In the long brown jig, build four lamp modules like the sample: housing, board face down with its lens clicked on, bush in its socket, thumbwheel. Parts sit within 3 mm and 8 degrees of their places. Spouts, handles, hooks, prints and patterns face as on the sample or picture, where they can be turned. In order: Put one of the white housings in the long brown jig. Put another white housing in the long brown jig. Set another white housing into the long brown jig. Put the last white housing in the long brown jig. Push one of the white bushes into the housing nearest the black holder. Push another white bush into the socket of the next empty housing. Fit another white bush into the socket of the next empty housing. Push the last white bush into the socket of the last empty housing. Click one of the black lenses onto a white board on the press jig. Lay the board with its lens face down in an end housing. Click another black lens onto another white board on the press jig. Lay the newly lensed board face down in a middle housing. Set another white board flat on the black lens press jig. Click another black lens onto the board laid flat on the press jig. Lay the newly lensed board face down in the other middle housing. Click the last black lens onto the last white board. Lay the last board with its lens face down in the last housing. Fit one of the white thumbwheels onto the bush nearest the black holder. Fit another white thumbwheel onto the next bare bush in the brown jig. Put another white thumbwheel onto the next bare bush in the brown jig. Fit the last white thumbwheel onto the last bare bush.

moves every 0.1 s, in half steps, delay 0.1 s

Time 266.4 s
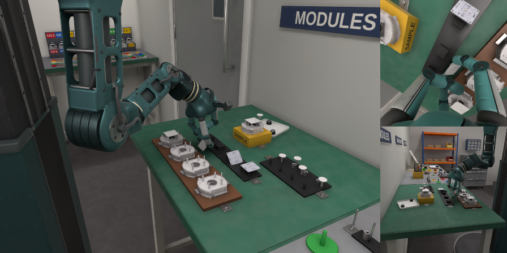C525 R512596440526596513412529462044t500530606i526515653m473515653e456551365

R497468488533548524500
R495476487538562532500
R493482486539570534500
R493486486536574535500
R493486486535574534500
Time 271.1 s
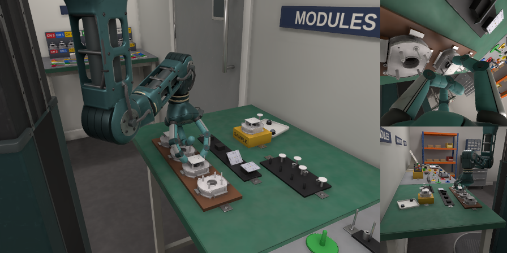C525 R498597414523581447535442426044t500530605i526515653m473515653e460552374

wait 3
Rt500500501i502501500m498501500
Rt500500499
hold
Rt500499500i502501500m498501500
Rt500500502
Rm498501499
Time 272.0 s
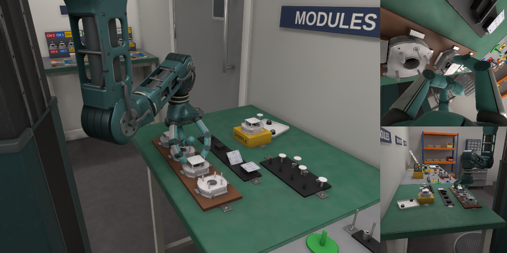C525 R498597414523581447535442426047t500529605i528516653m471517653e460552374

Ri502501500
Rm498501500
Rt500500499i502501499
Rm499501500
Ri502501499
Ri501501500
R500498500t500500501
R499488502
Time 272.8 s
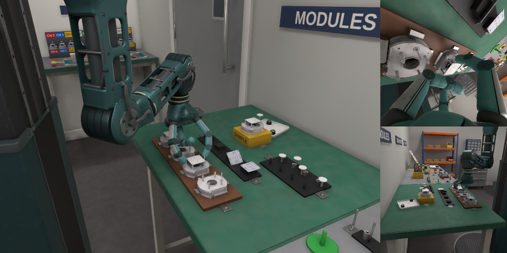C525 R498597414523581447535442426052t500530606i532518652m468518653e460552374

R498478504
R497474505
R498474504
R499482502
hold
